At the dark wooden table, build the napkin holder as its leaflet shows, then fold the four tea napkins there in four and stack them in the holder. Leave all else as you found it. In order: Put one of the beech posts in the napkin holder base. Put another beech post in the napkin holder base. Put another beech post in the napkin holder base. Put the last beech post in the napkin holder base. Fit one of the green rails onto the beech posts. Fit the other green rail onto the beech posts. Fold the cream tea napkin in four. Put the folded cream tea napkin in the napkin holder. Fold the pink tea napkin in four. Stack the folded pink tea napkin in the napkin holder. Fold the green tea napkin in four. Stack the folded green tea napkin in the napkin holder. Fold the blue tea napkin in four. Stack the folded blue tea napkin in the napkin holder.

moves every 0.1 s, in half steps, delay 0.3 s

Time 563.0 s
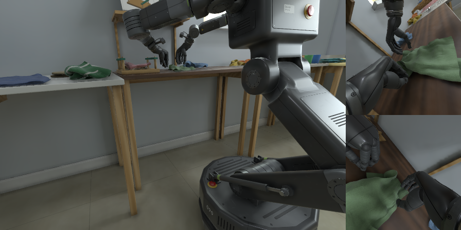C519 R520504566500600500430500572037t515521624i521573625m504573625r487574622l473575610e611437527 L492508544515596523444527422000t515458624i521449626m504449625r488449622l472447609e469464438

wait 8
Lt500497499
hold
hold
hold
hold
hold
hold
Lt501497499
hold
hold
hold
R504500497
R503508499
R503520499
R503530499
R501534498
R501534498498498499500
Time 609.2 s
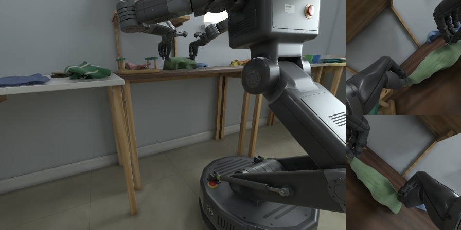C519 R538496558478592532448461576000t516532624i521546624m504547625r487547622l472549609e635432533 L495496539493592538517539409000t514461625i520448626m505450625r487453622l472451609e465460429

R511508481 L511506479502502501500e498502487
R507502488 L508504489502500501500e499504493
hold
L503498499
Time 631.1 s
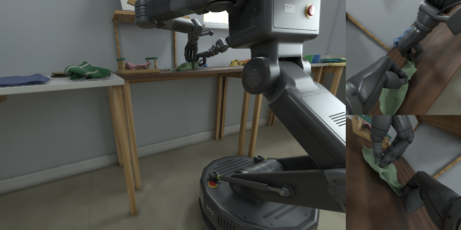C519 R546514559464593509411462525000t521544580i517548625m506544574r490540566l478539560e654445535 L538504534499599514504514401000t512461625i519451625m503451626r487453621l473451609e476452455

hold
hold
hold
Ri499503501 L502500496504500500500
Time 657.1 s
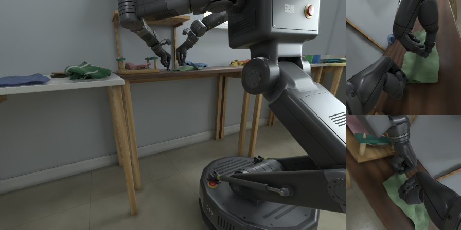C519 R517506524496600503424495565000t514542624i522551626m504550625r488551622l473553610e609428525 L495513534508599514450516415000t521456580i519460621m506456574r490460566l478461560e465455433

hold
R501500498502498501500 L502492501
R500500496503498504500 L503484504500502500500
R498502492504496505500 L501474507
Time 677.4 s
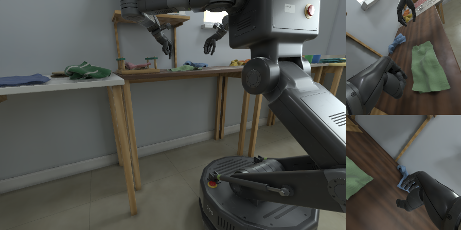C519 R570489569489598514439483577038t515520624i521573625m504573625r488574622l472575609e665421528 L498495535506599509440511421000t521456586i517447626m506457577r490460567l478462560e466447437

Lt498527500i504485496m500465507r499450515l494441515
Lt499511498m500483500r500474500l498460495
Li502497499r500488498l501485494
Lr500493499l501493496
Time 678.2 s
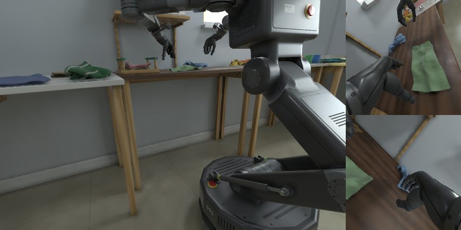C519 R570489569489598514439483577038t515520624i521573625m504573625r488574622l472575609e665421528 L498495535506599509440511421096t515512623i521397625m504394625r487394622l472397603e466447437

L552502501493522508500t500495500i500508499m500505500r500510500l500507503e517490536
L559502500493524508500t500495500i500503500m500505500r500504500l500507502
L559504500493524508500t500497500i500504500m500504500r500503500
L556508498494524506500t500495500i500501500m500501500r500501500
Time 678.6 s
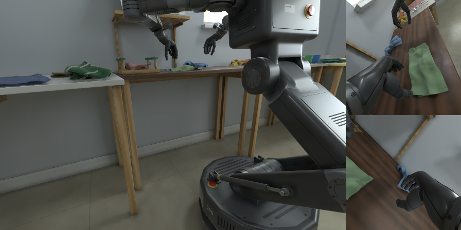C519 R570489569489598514439483577038t515520624i521573625m504573625r488574622l472575609e665421528 L503496535505600505433507426072t515496624i521409626m504410625r488410622l472406607e468447440

L554512497495520504500t500501500i501500500m500501500r500501500
L554518497496518503500t500498500i500501500m500501500
L549520497499514502500t500490500i500506500m500504500
L540518497500510500500t500500499i499500500m500501500
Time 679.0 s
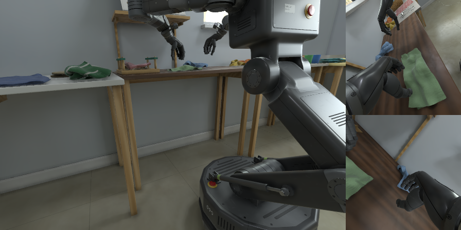C519 R571489569489598514439482577038t515520624i521573625m504573625r488574622l472575609e665420528 L514497535501600501422501437064t515492624i521413625m504413625r488414622l472412609e471446447

L527512496501506498500t500503500i500499500
Li500498500
L505500498500502500500
hold
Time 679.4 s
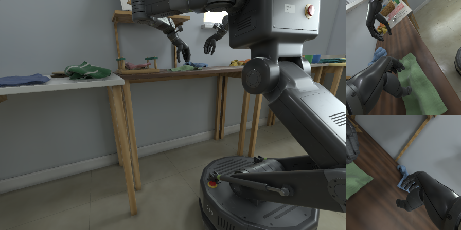C519 R571489569489598514439483577038t515520624i521573625m504573625r488574622l472575609e665420528 L522501535500600500417500444059t515488624i520415626m504415625r488414622l472412609e474448451

hold
hold
hold
hold
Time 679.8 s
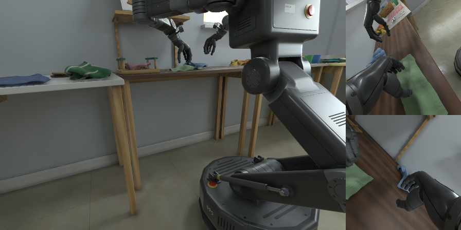C519 R571489569489598514439482577038t515520624i521573625m504573625r488574622l472575609e665420528 L523502535500600499416500445063t515492625i521414626m504414625r488414622l472412609e474449452

L499498497e500494500
hold
L499498497
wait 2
L498506499
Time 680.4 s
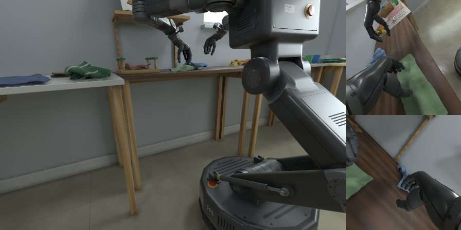C519 R571489569489598514439483577038t515520624i521573625m504573625r488574622l472575609e665421528 L523502535500600500416500445063t515492625i521414626m504414625r488414622l472412609e474448452

L499514502
L499526502
L501530503502502501500
L501528503
L501522503
hold
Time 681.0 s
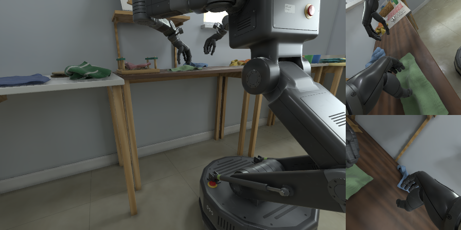C519 R571489569489598514439482577038t515520624i521573625m504573625r488574622l472575609e665421528 L523504535500600499416500445063t515492625i521414626m504414625r488414622l472412609e474449453

L501504498
hold
hold
L501504498
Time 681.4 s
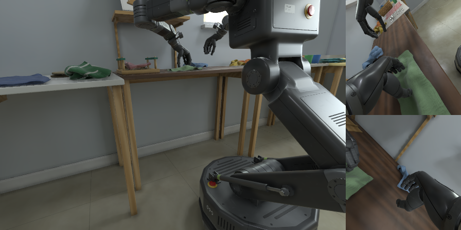C519 R571489569489598514439483577038t515520624i521573625m504573625r488574622l472575609e665421528 L523509536500600500416500446063t515492625i521414626m504414625r488414622l472412609e475452453

L501514498
L501522498
L501526498498502499500
L503522499
L503516499
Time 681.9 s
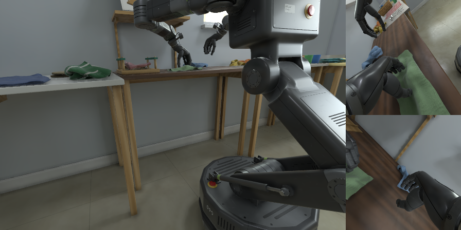C519 R571489569489598514439482577038t515520624i521573625m504573625r488574622l472575609e665421528 L523510536500600500416500446063t515492625i521414626m504414625r488414622l472412609e475453453

L502514496
L500512496t500499500
hold
L500510496t500498500i501499500m500498501
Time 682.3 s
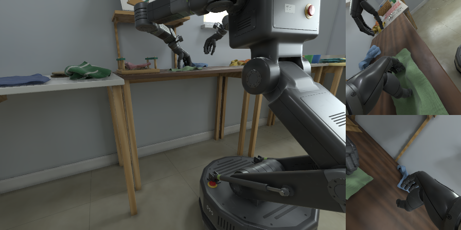C519 R571489569489598514439482577038t515520624i521573625m504573625r488574622l472575609e665420528 L523513536500600500415500447063t515493624i521415625m504416625r488414622l472412609e476455454

hold
R501496498 L500508496m500497501
hold
Lt501498500
Li500499500
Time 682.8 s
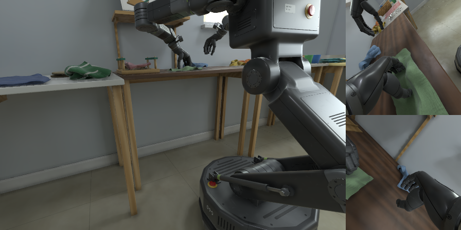C519 R571489569489598514439483577038t515520624i521573625m504573625r488574622l472575609e665421528 L523513536500600500415500447063t515493624i521415625m504415625r488414622l472412609e476455454

Lt501497500m500497501
hold
Lt500496500i500503500m500501501r500503500l500504500
Lt500494500i500505500m500505500r500505500l500506500
Li500505500r500505500l500506500
Lt500495500i500505500m500505500r500505500l500506500
Lt500495500i500505500m500505500r500505500l500506500
L497510496t500495500i500505500r500505500l500506500
Lt500495500i500505500m500504500r500505500l500506500
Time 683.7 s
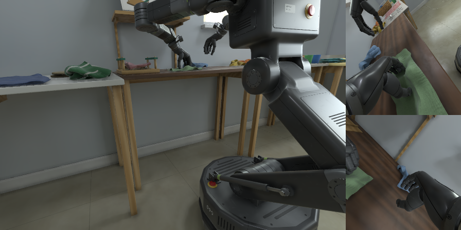C519 R571489569489598514439482577038t515520624i521573625m504573625r488574622l472575609e665421528 L523513536500600500415500447057t515490624i521418625m504418625r488418622l472418609e476455454

Lt500495500i500505500m500504500r500505500l500506500
L500510496t500495500i500505500m500504500r500505500l500506500
Lt500495500i500505500m500504500r500505500l500505500
Lt500495500i500505500m500504500r500505500l500505500
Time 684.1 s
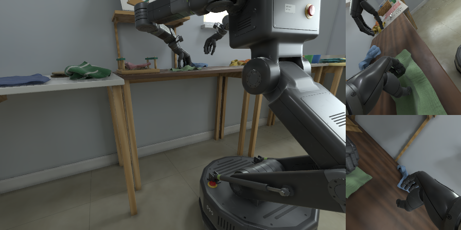C519 R571489569489598514439482577038t515520624i521573625m504573625r488574622l472575609e665421528 L523513536500600500415500447050t515487624i521421625m504423625r488424622l472425609e476455454

Lt500495500i500505500m500504500r500506500l500505500
Lt501494500i500505500m500504500r500505500l500505500
Lt501494500i500505500m500504500r500506500l501505500
Lt501494500i500505500m500504500r500506500l501505500
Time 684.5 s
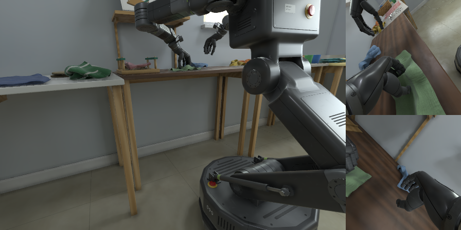C519 R571489569489598514439482577038t515520624i521573625m504573625r488574622l472575609e665421528 L523513536500600500415500447043t514484624i521425625m504427625r488431622l472433609e476455454

Lt500494500i500505500m500504500r500506500l500505500
Lt500493500i500506500m500504500r500506500l500504500
Lt500493500i500506500m500504501r500506500l500504500
Lt500493500i500506500m500504501r500506500l500505500
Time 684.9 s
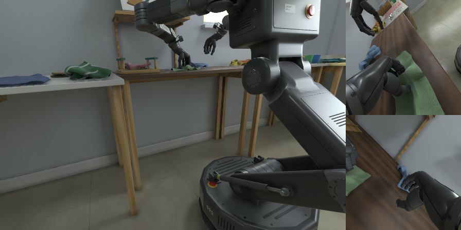C519 R571489569489598514439482577038t515520624i521573625m504573625r488574622l472575609e665421528 L523513536500600500415500447035t515480625i521429626m504432625r488438622l473439609e476455454

L498510495t500492500i500506500m500505500r500506500l500505500
Lt500491499i500507499m500506499r500506499l500505500
L497510496t501496499i500508499m500506499r500506499l500505500
L499510497500500500500m500505500
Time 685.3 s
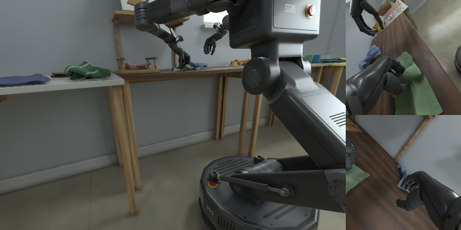C519 R571489569489598514439482577038t515520624i521573625m504573625r488574622l472575609e665421528 L523513536500600500415500447025t515476625i521434626m504437626r488445622l472445609e476455454

Li500505500m500504500
L502508496i500505500m500504500
L500508496i500506500m500505500
Li500506499m500505500
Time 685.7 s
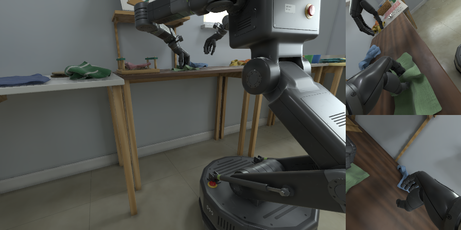C519 R571489569489598514439482577038t515520624i521573625m504573625r488574622l472575609e665421528 L523513536500600500415500447015t515473625i521442625m504444625r487452621l472451609e476455454

Li500507499m500505500
L498510495i500506499m500504500
Lt500495500i500503499m500500499
Lt501487498i499504498m500502499
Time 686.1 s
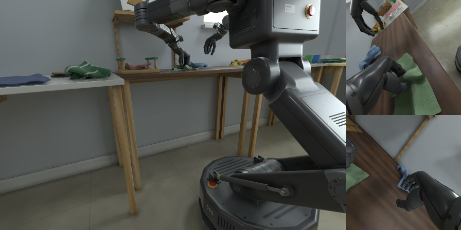C519 R571489569489598514439482577038t515520624i521573625m504573625r488574622l472575609e665421528 L524513536500600500415500447010t515473625i521447626m504450625r488453621l472451609e476455454

Lt502479494i499507497m500504498
Lt502474491i499509496m500507497
hold
Lm501505498
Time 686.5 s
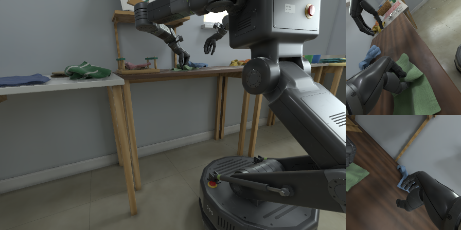C519 R571489569489598514439482577038t515520624i521573625m504573625r488574622l472575609e665420528 L523513536500600500415500447003t515470625i521454624m504452625r488453621l472451609e476455454

Lt503475492i499510496
hold
hold
hold
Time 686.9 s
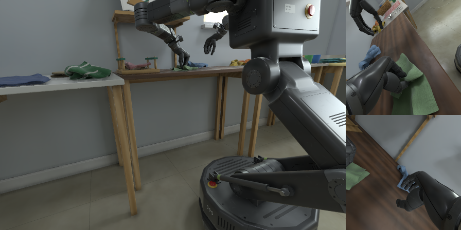C519 R571489569489598514439482577038t515520624i521573625m504573625r488574622l472575609e665421528 L523513536500600500415500447000t515469624i520454624m503455624r488453621l472451609e476455454

Li500512495
hold
Lt503475491
hold
Li495509496
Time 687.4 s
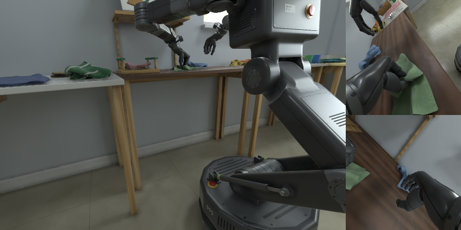C519 R571489569489598514439482577038t515520624i521573625m504573625r488574622l472575609e665421528 L523513536500600500415500447000t515467625i521452625m504455625r488453621l472451609e476455454

hold
hold
Li497511495
hold
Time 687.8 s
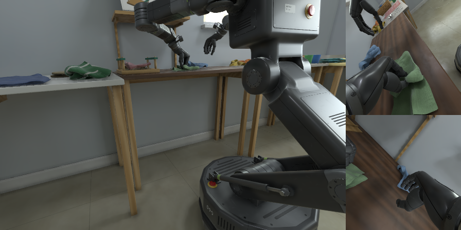C519 R571489569489598514439482577038t515520624i521573625m504573625r488574622l472575609e665421528 L523513536500600500415500447000t514467624i524454624m504455625r488453621l472451609e476455454

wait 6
L499510497
hold
hold
hold
hold
hold
L501496498
L499492497
L501482498
L500472496
L502458496
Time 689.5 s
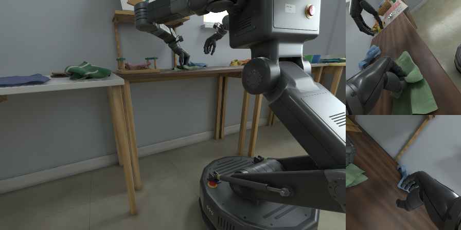C519 R571489569489598514439482577038t515520624i521573625m504573625r488574622l472575609e665421528 L523513536500600500415500447000t513466624i520453625m504454625r488453621l472451609e476455454

L502452496
L501446498
L501444498
L500442500e501470503
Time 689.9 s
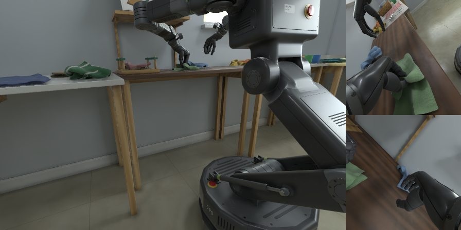C519 R571489569489598514439482577038t515520624i521573625m504573625r488574622l472575609e665420528 L523509536500600500415500447000t514466624i520453625m504454625r488453621l472451609e475453453

L501448498e503470504
L501464498
L501482498
hold
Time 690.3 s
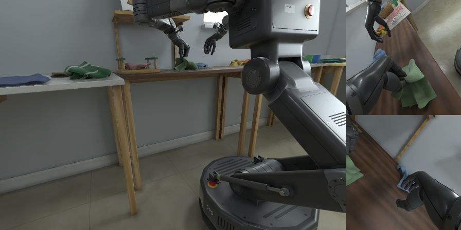C519 R571489569489598514439482577038t515520624i521573625m504573625r488574622l472575609e665420528 L523499536500600500415500447000t514466624i520453625m504454625r488453621l472451609e475449453

hold
hold
hold
L501488498
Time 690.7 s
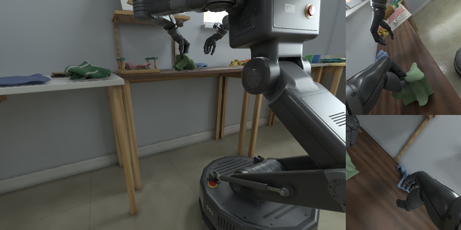C519 R571489569489598514439482577038t515520624i521573625m504573625r488574622l472575609e665420528 L523495536500600500415500447000t514466624i520453625m504454625r488453621l472451609e475446453

L499478497500498500500
L499462497
L497454496500496500500
L497448496
L496448498500496500500
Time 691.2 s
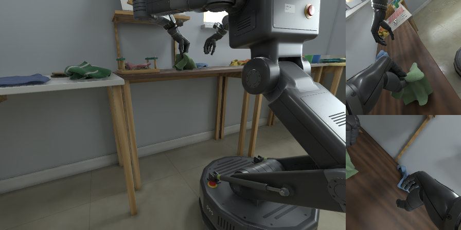C519 R571489569489598514439482577038t515520624i521573625m504573625r488574622l472575609e665420528 L523493536500600500416500446000t514466624i520453625m504454625r488453621l472451609e475445453

L496450498500494500500
L495456497500492500500
L495466497500488500500
L495474497500484500500e497478489
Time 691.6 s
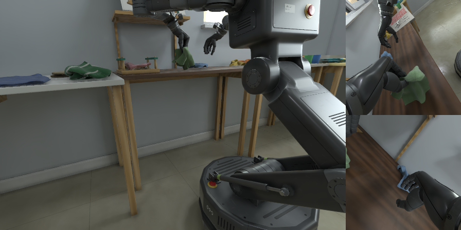C519 R571489569489598514439482577038t515520624i521573625m504573625r488574622l472575609e665420528 L522484536500600500417500445000t514466624i520453625m504454625r488453621l472451609e475442452

L495480497500480500500
L495482497502480501500
L493484496500480500500
L495482497500480500500
